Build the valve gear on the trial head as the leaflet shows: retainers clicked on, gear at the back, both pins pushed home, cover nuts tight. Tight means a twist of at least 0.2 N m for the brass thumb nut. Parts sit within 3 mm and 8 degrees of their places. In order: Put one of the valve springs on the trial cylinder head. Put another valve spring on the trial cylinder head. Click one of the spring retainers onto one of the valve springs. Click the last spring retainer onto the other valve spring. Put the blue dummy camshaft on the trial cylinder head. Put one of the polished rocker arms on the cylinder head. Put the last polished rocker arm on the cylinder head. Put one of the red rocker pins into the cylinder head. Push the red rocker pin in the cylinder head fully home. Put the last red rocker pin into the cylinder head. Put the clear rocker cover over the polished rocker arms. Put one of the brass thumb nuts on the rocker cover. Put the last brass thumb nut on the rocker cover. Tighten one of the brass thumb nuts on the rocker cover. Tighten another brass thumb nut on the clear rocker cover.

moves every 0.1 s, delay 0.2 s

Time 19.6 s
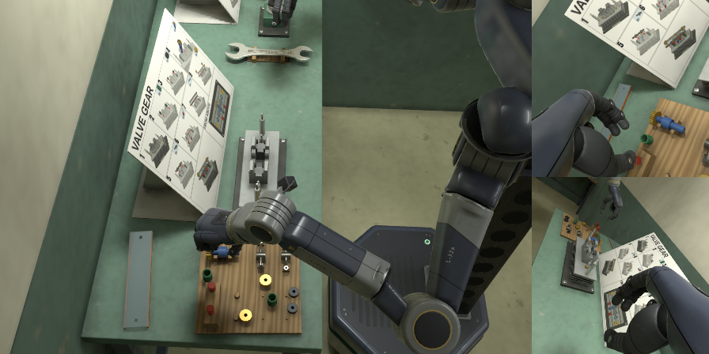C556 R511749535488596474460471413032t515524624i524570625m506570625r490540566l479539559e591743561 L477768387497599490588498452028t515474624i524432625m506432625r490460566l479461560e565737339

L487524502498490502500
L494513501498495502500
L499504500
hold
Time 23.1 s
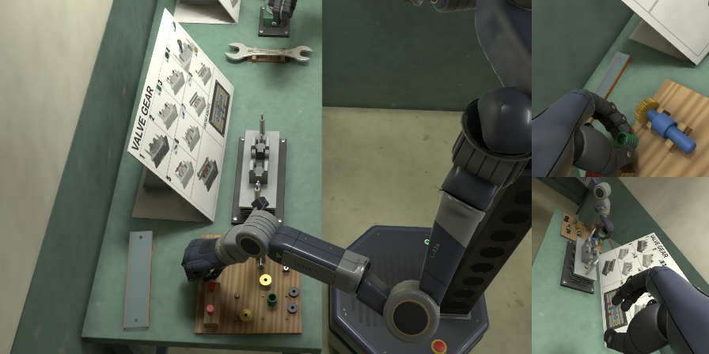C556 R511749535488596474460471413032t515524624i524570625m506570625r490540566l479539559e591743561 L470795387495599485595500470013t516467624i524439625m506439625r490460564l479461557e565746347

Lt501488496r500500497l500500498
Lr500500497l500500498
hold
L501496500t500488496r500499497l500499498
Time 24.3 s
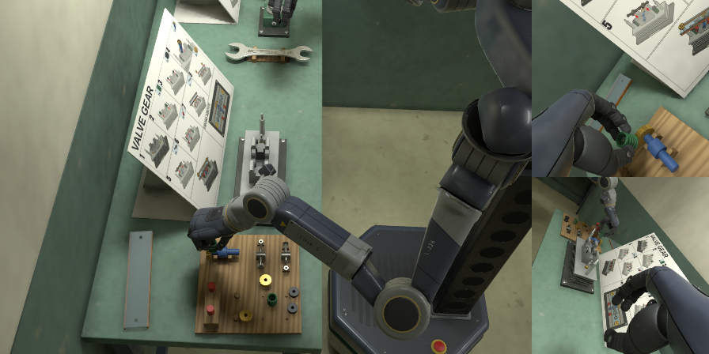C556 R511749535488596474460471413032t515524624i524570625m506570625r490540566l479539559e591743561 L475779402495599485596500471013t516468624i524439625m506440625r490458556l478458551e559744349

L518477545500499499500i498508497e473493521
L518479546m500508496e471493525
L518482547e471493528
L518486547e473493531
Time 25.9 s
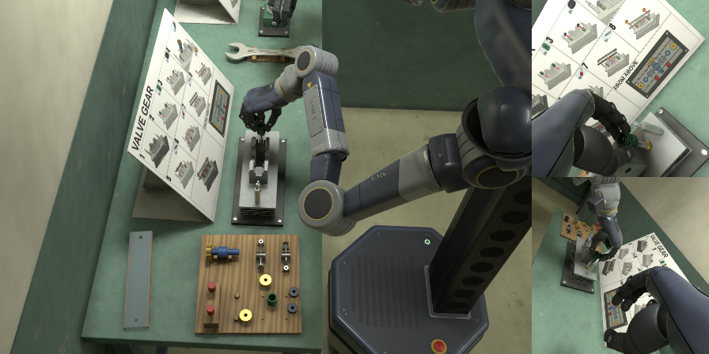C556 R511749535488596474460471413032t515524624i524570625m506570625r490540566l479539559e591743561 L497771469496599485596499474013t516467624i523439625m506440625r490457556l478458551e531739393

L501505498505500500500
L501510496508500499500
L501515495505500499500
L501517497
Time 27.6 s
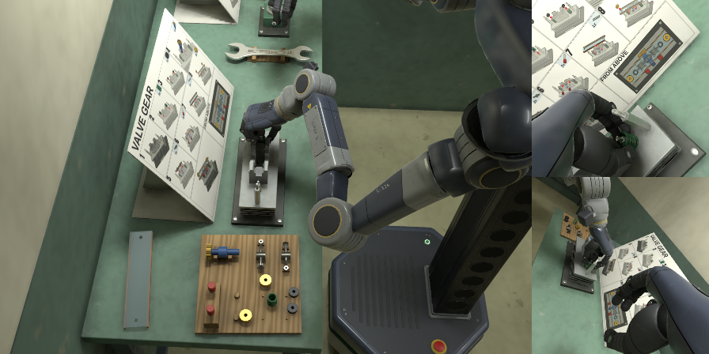C556 R511749535488596474460471413032t515524624i524570625m506570625r490540566l479539559e591743561 L498783468497600492596501474015t515469624i524438625m506439625r490457556l478458551e536745388

hold
Lt500501500
hold
L501498499
L501489499
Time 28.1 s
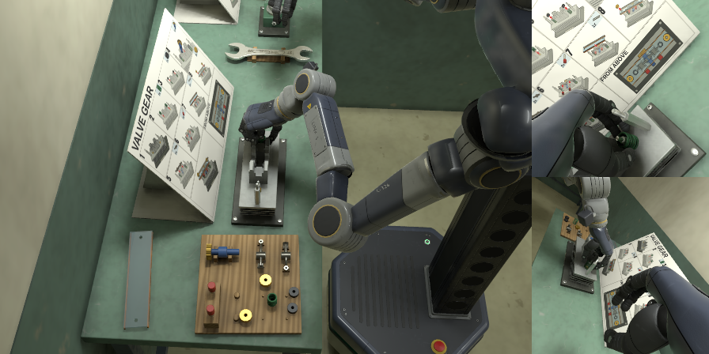C556 R511749535488596474460471413032t515524624i524570625m506570625r490540566l479539559e591743561 L498783468497600492596501474020t515471624i524435625m506436625r490457556l478458551e536745388

L501477497501501500500t500503500i500497500m500496500r500501501l500500501
L502470487501506500500r500503503l500501503
L502468474500513501500m500496500r500502506l501503504e498489471
L503472462499520502500l501502505e506491454
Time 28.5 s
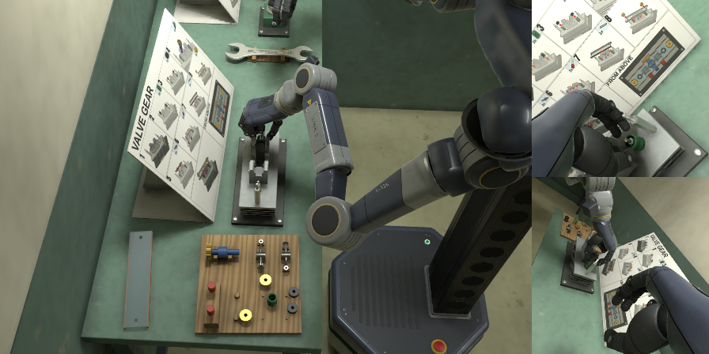C556 R511749535488596473460471413032t515524624i524570625m506570625r490540566l479539559e591743561 L498774466497600493595501470025t516473624i524433625m506433625r490458557l478459552e535743385

L502479451499524501500r500500503l500501503e517495443
L504483449500526501500r500500502l500500502e525495441
L504485449500527501500r500500502l500500502
L504489449499527501500r500500502
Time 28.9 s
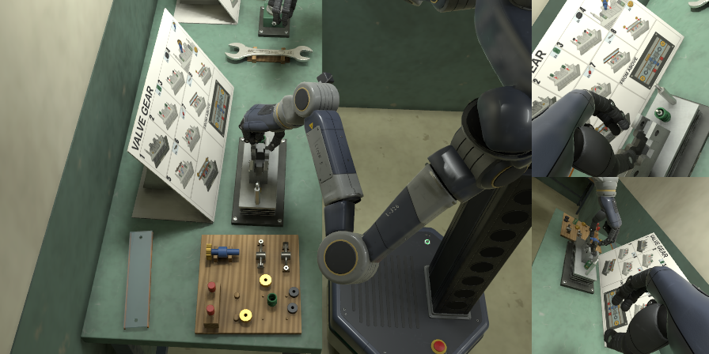C556 R511749535488596473460471413032t515524624i524570625m506570625r490540566l479539559e591743561 L499765450493600493582502443027t515474624i524432625m506431625r490459562l478461556e539741369

L504493449499527501500r500500502l501500502
L504497448499527501500r500500502
L503500447499527501500
L503502446500527501500l500500501
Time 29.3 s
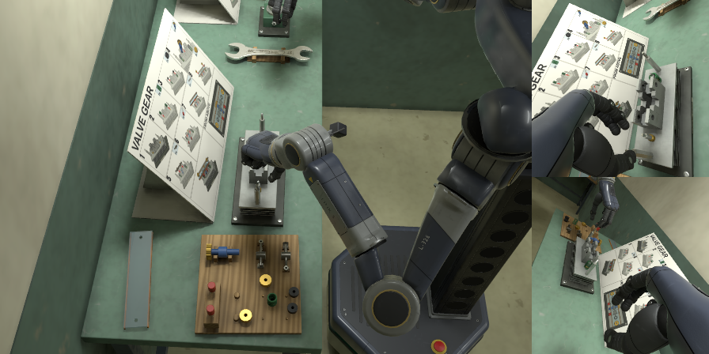C556 R511749535488596473460471413032t515524624i524570625m506570625r490540566l479539559e591743561 L501761425488599496548502412027t515474624i524432625m506431625r490459565l479461559e559737343

L503504447500527501500e524493484
L503510449499528501500
L503517451499528501500
L503524454499527501500
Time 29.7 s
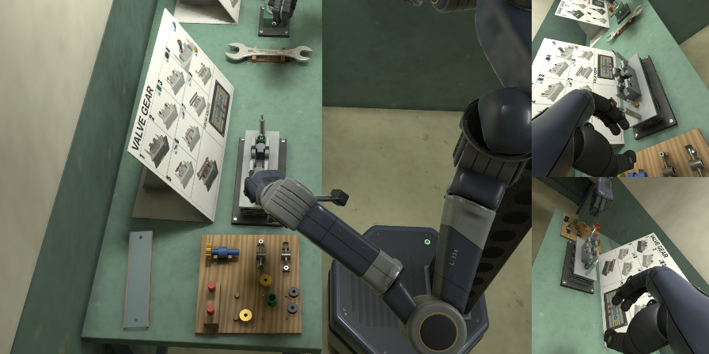C556 R511748535488596474460471413032t515524624i524570625m506570625r490540566l479539559e591743561 L503763402485599501507502400027t515474624i524432625m506431625r490459566l479461560e571735336

L502529457499527501500
L502530458499527501500e493494499
L503529461499525501500e490492498
L503523469499520501500
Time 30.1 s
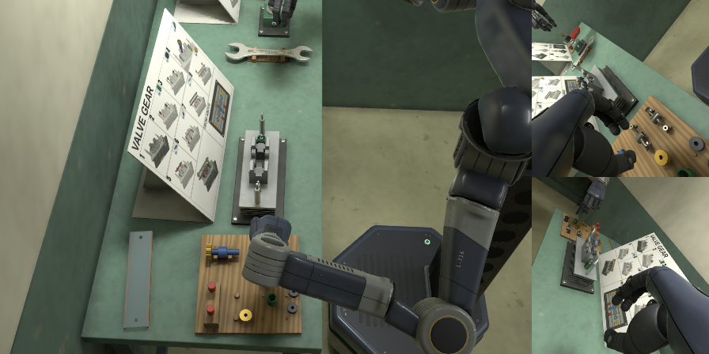C556 R511749535488596474460471413032t515524624i524570625m506570625r490540566l479539559e591743561 L504774385484598507471502404027t515474624i524432625m506431625r490459566l479461560e573736335

L502515479499514501500
L501507489499507500500
L501502497499502500500
hold
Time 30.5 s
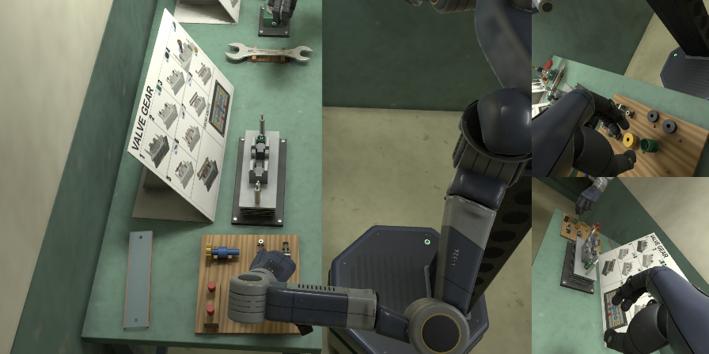C556 R511748535488596474460471413032t515524624i524570625m506570625r490540566l479539559e591743561 L505783372485598510447501415027t515474624i524432625m506431625r490459566l479461560e569733335

hold
L501511501
L501521502499500500500
L502523502
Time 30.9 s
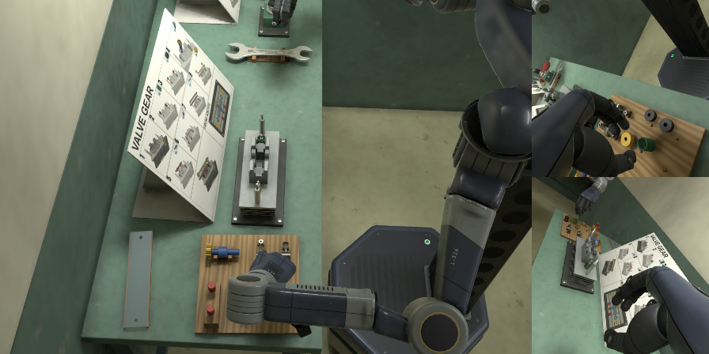C556 R511749535488596474460471413032t515524624i524570625m506570625r490540566l479539559e591743561 L505785373485598510446500416027t515474624i524432625m506431625r490459566l479461560e570734335

L501521501
L501516500e498503503
L501510500
L501504500
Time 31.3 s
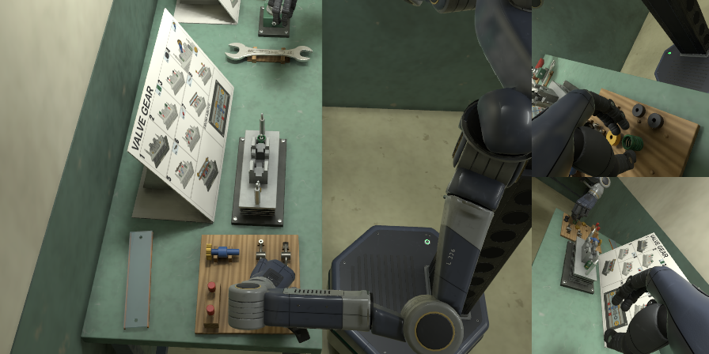C556 R511749535488596474460471413032t515524624i524570625m506570625r490540566l479539559e591743561 L505794373485599509446500416027t515474624i524432625m506431625r490459566l479461560e569737337

hold
hold
Lt500496500i500503500m500504500
Li500504500m500505500
Lt500496500i500504500m500505500
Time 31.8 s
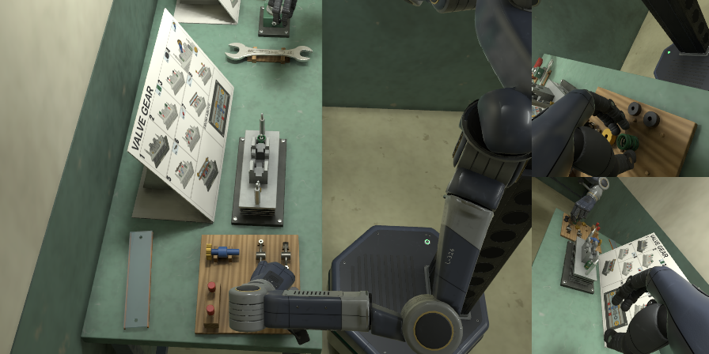C556 R511749535488596474460471413032t515524624i524570625m506570625r490540566l479539559e591743561 L505795373485598509446500416027t515474624i524432625m506432625r490459566l479461560e569737338

L501500500t500496500i500504500m500505500
Li500504500m500505500
Lt499496500i500504500m500505500
Lt499501500i500505500m500500499
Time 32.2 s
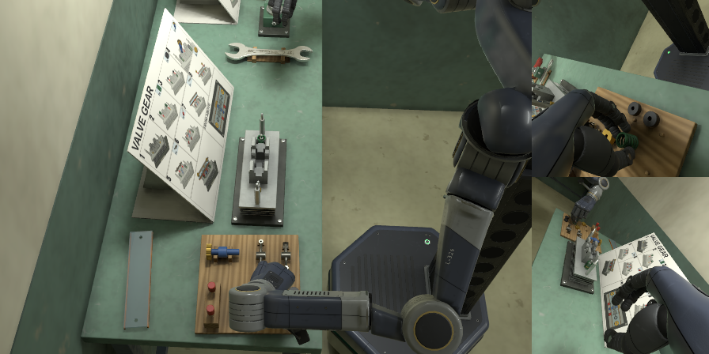C556 R511749535488596474460471413032t515524624i524570625m506570625r490540566l479539559e591743561 L505795373485598509446500416016t516469624i524438625m506439626r490459566l479461560e569737338

Lt500496499i500501500m500502499
Lt501489497i499503499m500505498r500500498l500500498
Lt502483495i499505498m499508498r500500497l501500497
Lt501487496i499504498m499506498
